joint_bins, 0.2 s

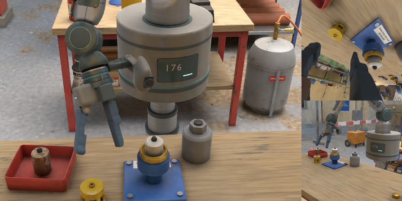R joints 40 44 107 74 28 -122, 569 -299 141, 53 15 -84, -27 96 1, 78. Torso joints 267. Camera 1311 -431 721, -82 24 -53, 28 96 0

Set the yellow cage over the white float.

137 142 111 114 134 130 221 128
